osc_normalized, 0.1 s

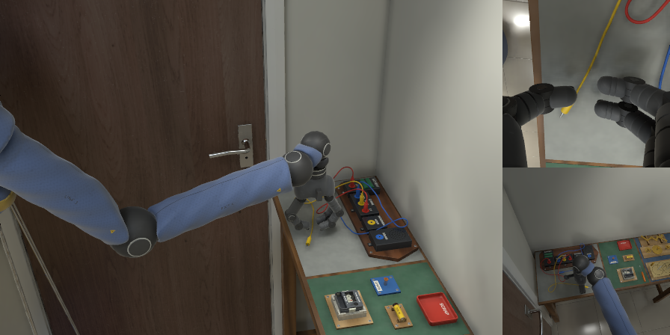R 890 -89 29, 0 -1 -100, 99 -15 0, 21, tips 0 -22 159, 15 21 160, -15 21 160. Base. Camera 309 -1303 1092, 27 80 -54, 94 -34 -4

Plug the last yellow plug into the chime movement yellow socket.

[0.044, 0.024, 0.006, -0.002, 0.007, 0.152, 0.73, 0.000, 0.000, 0.000, 0.000, 0.000, 0.000, 0.000, 0.000, 0.000, 0.000, 0.000, 0.000]
